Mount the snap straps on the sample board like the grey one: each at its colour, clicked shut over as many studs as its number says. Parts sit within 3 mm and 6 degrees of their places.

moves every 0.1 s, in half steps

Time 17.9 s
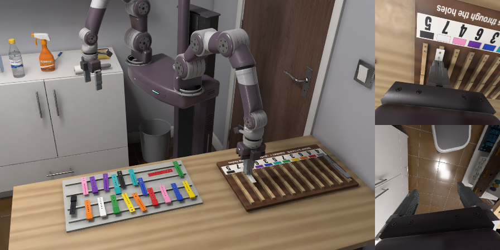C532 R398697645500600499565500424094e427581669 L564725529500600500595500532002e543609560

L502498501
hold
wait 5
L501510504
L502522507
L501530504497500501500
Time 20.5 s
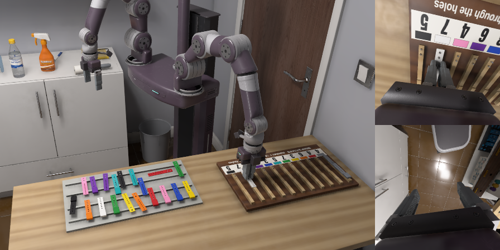C532 R398697645500600499565500424094e427581669 L565731530499600500595501532011e545613559

L499498502
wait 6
L497498501
hold
hold
hold
L499482502
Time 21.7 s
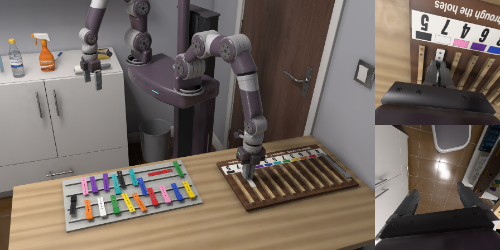C532 R398697645500600500565500424094e427581669 L564731530499600500595501532011e545613559

L494468500498500499521
L473462493
L449466483498500499500
L419478472496500499500
L399492463494500498500
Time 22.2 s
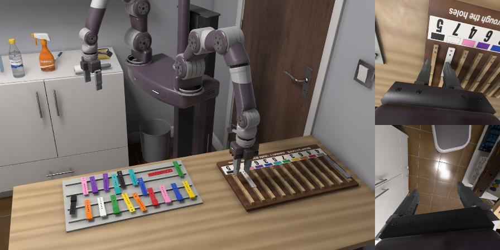C532 R398697645500600500565500424094e427581669 L555723526500600498595500532032e537607559

L388498462494500498500
L386498461494500500500
L384498462494500500500
L386498461494500500500
L386498461494500500500
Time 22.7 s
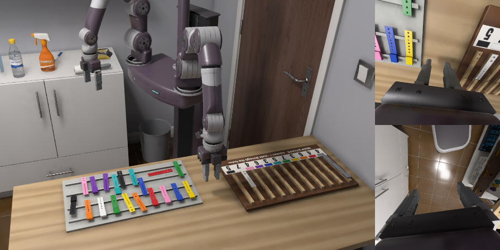C532 R397697645500600500565500424094e427581669 L526723516503600493595500532032e518606554

L385498460492502499500
L385498460492502499500
L386498463492500499500
L386498461492500499500
L386498461492500499500
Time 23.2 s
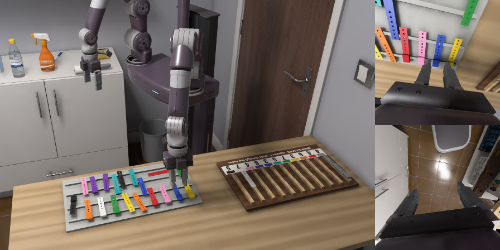C532 R397697645500600500565500424094e427581669 L497723505505599487595499531032e499608551

L386498461494500500500
L386496463494500500500
L388496462493500502500
L386498461492500499500
L386498461492500499500
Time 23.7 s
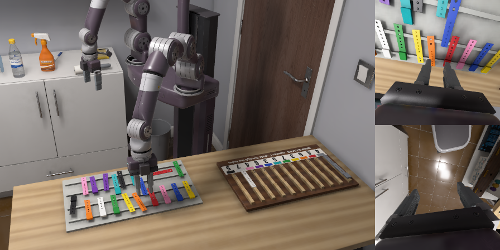C532 R397697645500600500565500424094e428580669 L468723495507598482595499531032e482616550

L388498462494500500500
L390498462494500500500
L394500464494500500500
L411506471494500500500
L435512479494502500500
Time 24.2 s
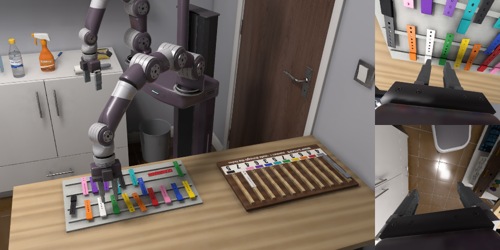C532 R397697645500600500565500424094e428580669 L440724485508597477595499532032e467631548

L466514489
L489512496497500501500
hold
L500500500
L500498500
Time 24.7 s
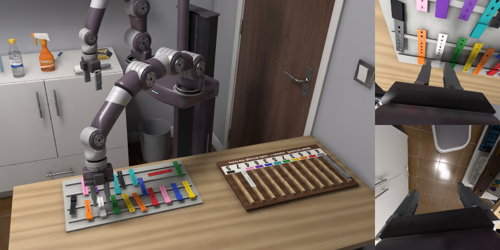C532 R397697645500600499565500424094e428580669 L436726484508597475595500531032e465636548

hold
hold
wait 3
L504496501
hold
hold
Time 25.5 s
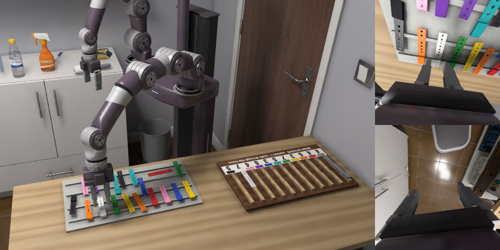C532 R397697645500600500565500424094e428580669 L436726484508597475595500531032e465636548

hold
L504504495
L506512487
L506518483
L506522483
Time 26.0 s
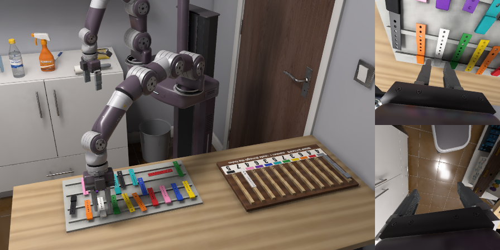C532 R397697645500600499565500424094e428580669 L437729481508597476595500531032e465640547

L503520490
L503514499
L501508503
hold
hold
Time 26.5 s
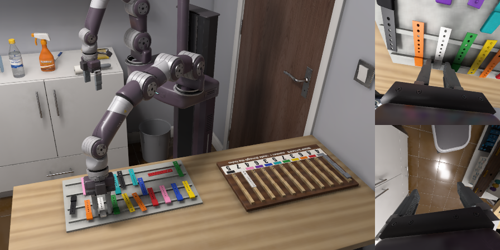C532 R397697645500600499565500424094e428580669 L437733479508597475595500531032e466645546

L501498503500500500468
hold
hold
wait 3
L501482503
L505464504
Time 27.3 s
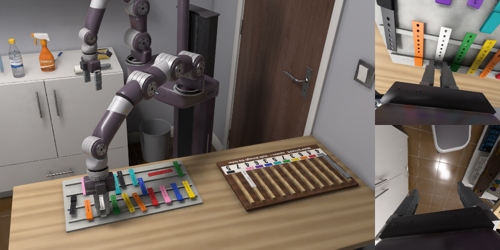C532 R397697645500600500565500424094e428580669 L437732480508597475595500531019e466644546

L525452508
L550454514
L584466521
L605482526
L617492528
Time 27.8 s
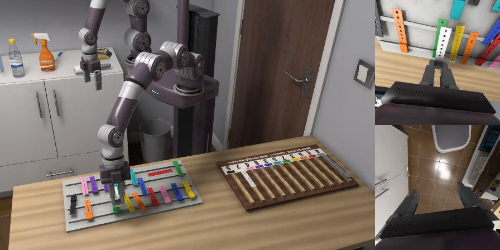C532 R397697645500600500565500424094e428580669 L453723483507597475595501531019e474626547

L619498528
L617500528
L617500528
L617500529
L617498529
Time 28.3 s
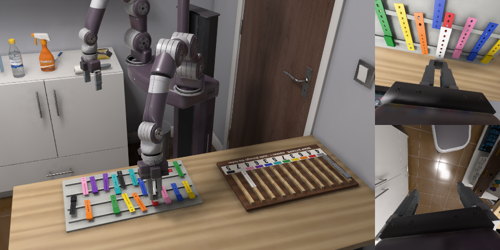C532 R397697645500600500565500424094e427581669 L483723490507597475595501531019e491615549

L617498529504500499500
L619500530508500501500
L617500529510498501500
L619500530508498501500
L619500530506500500500
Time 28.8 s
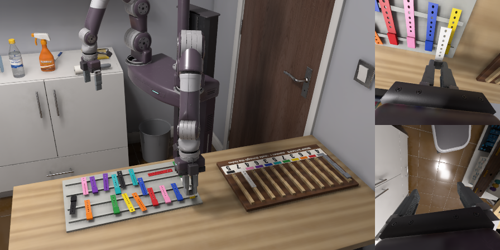C532 R397697645500600500565500424094e427581669 L513723498506598481595501532019e509610550

L619498530504500501500
L617498529
L617498528503500499500
L619500528501500498500
L617500528497500497500
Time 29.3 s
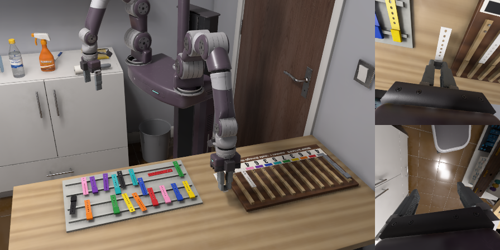C532 R397697645500600499565500424094e427581669 L543723505504598483595501531019e528610553

L617498528493500496500
L613498526491500495500
L596500521491498495500
L573504515491498495500
L541508509495500496500
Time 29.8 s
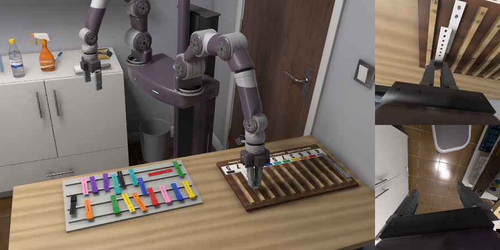C532 R398697645500600499565500424094e427581669 L569724510507597476595501532019e542612559

L517510506
hold
hold
hold
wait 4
L497498501
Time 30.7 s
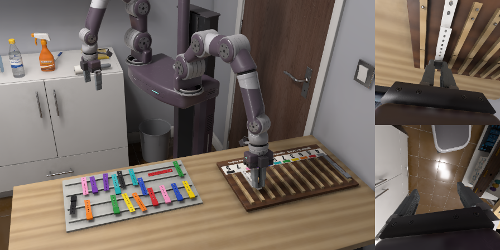C532 R398697645500600500565500424094e427581669 L571726511508597475595500532019e544613559

hold
hold
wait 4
L500506500
L500514500
L499518502
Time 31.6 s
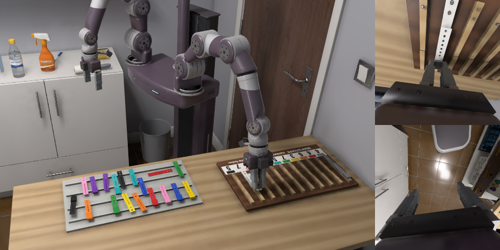C532 R398697645500600499565500424094e427581669 L571727510508597475595500532019e544615558

Re502500501 L499516504e508508490
L499508502
L500502500498500499510
L497500501498502499509
hold
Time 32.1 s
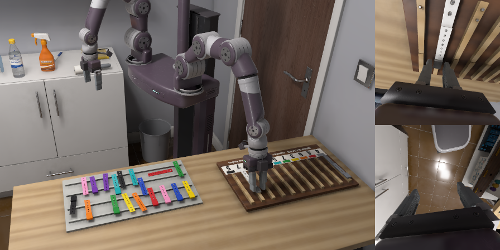C532 R398697645500600499565500424094e427581669 L571730511508597475595500531029e545616557

L499498502500500500500
hold
L499498502
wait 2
L499488502
L498480506502500501500
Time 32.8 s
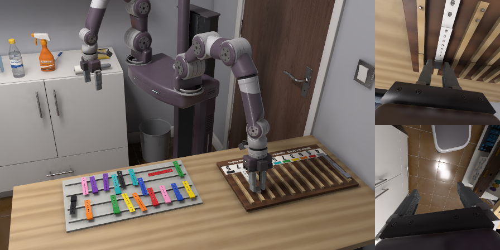C532 R398697645500600500565500424094e427581669 L571729511508597475595500531028e545615557

L493482515508500502500
L489492528515500505481
L487500540521500507500
L485504548525500508500
L486502544523500507500
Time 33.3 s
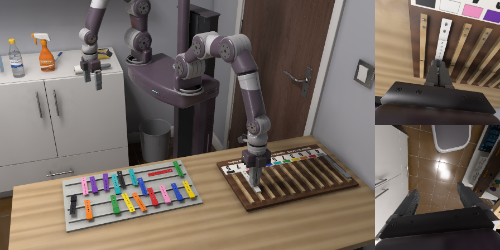C532 R398697645500600500565500424094e427581669 L568728518503599489595501531008e545613557

L489502534519498506500
L493504523513498504500
L495506515510500503500
L497506510
L499506504
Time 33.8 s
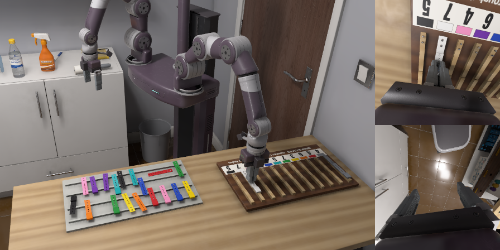C532 R398697645500600500565500424094e427581669 L567729524499600500595501532008e545614557

L499510502
L497516501
L497520503
L497524503
L497528503
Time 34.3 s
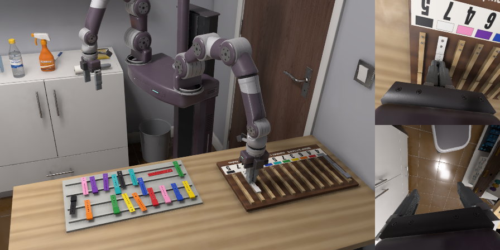C532 R397697646500600499565500424094e427581669 L567731524500600500595500532008e546616556

L496528505
hold
hold
L496512505
L494494504502500501503
L478474503
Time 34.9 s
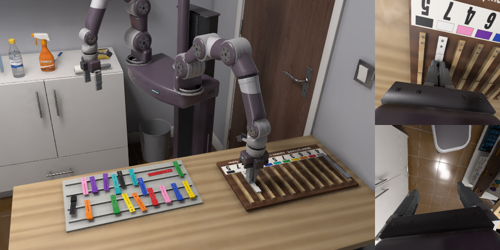C532 R398697645500600500565500424094e428581669 L566731524500600501595500532011e545615556

L456458500
L425460499
L400476497
L388492495499500502500
L385498492
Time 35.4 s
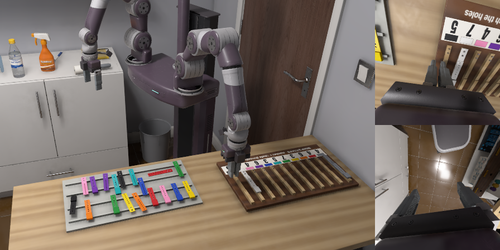C532 R397697645500600500565500424094e428581669 L547724523500600500595500532011e532607556

L384500494
L384498496
L384498496
L382498495
L382500493
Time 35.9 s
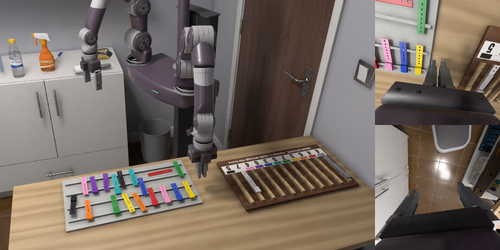C532 R397697645500600500565500424094e428581669 L517724521501600500595499532011e513604553

L384500494
L384500496
L384498496
L384498496
L384498496
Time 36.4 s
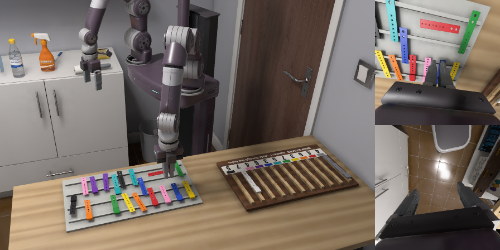C532 R397697645500600500565500424094e428581669 L487724519501600500595499532011e494606553

L384498496
L382498493
L384500494
L384498494
L385498496
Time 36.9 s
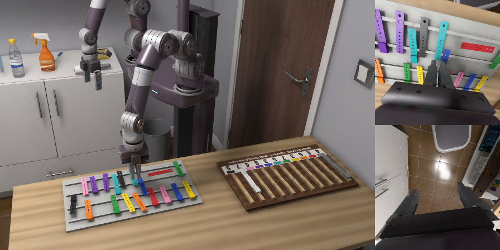C532 R397697645500600500565500424094e428581669 L457724518501600500595499532011e477611555

L384498496
L384498496
L384498494
L386498495
L392502495
